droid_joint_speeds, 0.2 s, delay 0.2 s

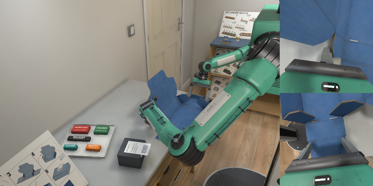R joints 19 51 -51 110 65 -62 132, 433 -198 847, 1 45 -89, 100 -2 1, 104. L joints 32 41 -56 92 68 -55 123, 572 174 847, 18 -49 -85, -98 -3 -19, 0. Torso joints 787. Base. Camera 63 1026 1649, 49 -71 -52, -85 -53 -7

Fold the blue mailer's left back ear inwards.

[-0.05, -0.06, -0.02, -0.12, -0.04, 0.08, -0.05, 0.06, -0.08, 0.11, 0.00, 0.13, 0.11, -0.09, -0.01, 1.00, 0.000, 0.000, 0.000, 0.00]
